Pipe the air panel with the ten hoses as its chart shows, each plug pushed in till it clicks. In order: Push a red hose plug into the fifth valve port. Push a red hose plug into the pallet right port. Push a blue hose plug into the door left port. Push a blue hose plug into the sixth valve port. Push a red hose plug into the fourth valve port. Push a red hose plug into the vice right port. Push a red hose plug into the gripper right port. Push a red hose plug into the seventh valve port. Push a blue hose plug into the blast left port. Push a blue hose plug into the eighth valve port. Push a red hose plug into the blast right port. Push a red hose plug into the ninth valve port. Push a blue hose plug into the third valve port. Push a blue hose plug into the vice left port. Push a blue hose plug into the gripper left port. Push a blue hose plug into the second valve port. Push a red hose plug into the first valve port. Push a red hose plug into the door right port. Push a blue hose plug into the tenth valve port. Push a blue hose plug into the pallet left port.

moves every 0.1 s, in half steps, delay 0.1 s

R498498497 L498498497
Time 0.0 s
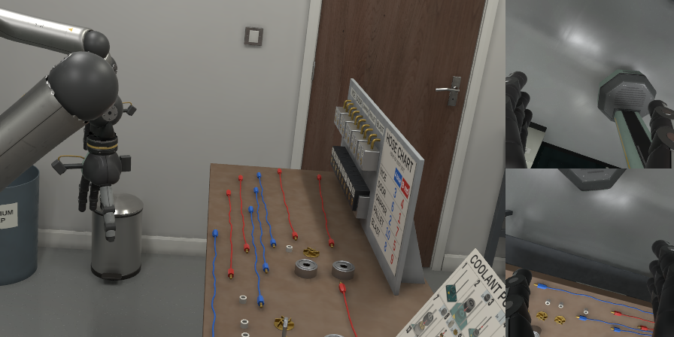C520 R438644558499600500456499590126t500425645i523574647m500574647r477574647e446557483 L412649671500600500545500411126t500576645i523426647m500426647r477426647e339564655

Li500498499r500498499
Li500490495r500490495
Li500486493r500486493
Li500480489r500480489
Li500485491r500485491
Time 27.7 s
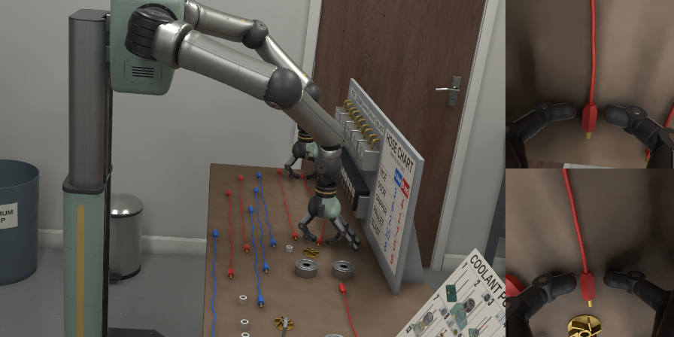C520 R569704672504600497596495473026t500478629i523602630m500521631r477602630e526585632 L565702799504600502400504492025t500522629i523397629m500479631r477397629e508582818

hold
Rt500502501m500496500 Lt500497501m500504500
R496504500501500502500t500504501m500495500 L497504499499500498500t500496500m500505500
Rm500495500 Lm500505500
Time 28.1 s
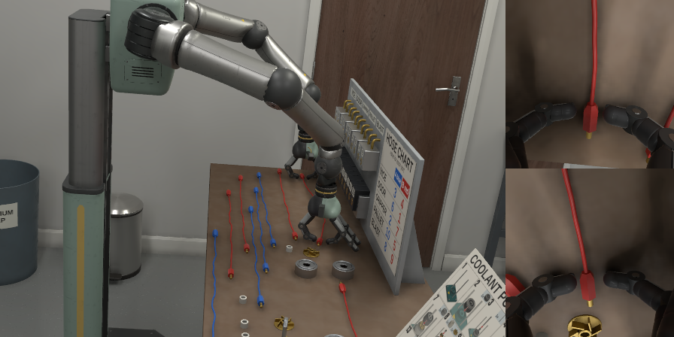C520 R569704673503600497596496473024t500479628i523602630m500520631r477602630e526585632 L565702799504600502400504492023t500522629i523397629m500481631r477397629e508582818

Rt500503501m500495500 Lt500497501m500505500
Rt500502501m500495500 L500502500t500497501m500505500
Rt500502501m500495500 Lm500505500
Rt500503501m500495500 L500504500t500497501m500505500
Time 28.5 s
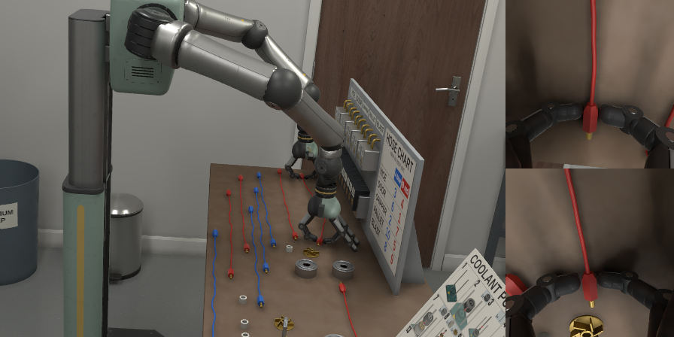C520 R569704673503600497596497473014t500482628i523602630m500514631r477602630e526585632 L565702799504600502400504492014t500518628i523397629m500486631r477397629e508582818

Rt500501499i500501499m500495497r500501499 Lt500499499i500501501m500505497r500501501
Rt500508495i500498501m500486490r500498501 Lt500492495i500505504m500515490r500505505
Rt500514491i500495504m500477483r500495504 Lt500486491i500506505m500523482r500506505
R499504498t500515491i500493505m500476483r500493505 Lt500485491i500506505m500524482r500506505
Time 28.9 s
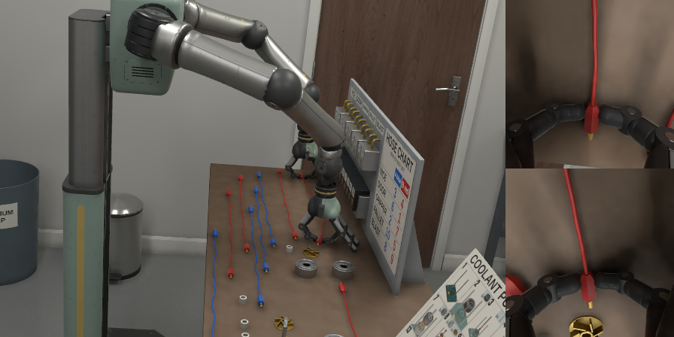C520 R569704673503600497596496473009t500483627i523598633m500510628r477597634e526585632 L565702799504600502400504492009t500516627i523401632m500489629r477400632e508583818

Rt500516491i500494505m500476485r500494504 Lt500484491i500506505m500524483r500506505
R496504498i500494504r500495504 L497502499i500506505m500524485r500506505
R495506499t500517490i500495504r500496503 L497504499i500506505r500506505
Rt500517489m500478486r500496503 Li500506505m500523485r500507505
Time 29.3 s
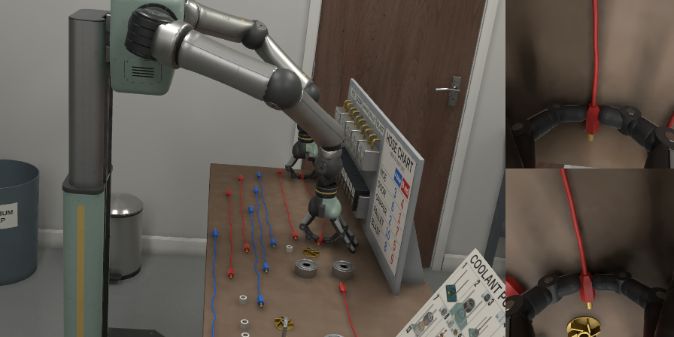C520 R570704673504600497596495473008t500483628i523594636m500509628r477593637e526585632 L565702799505600502400505492008t500516627i523404635m500491629r477405635e508583818

Ri500493504 Li500507505
Ri500494504
hold
Ri500493504m500478486
Lr500506504
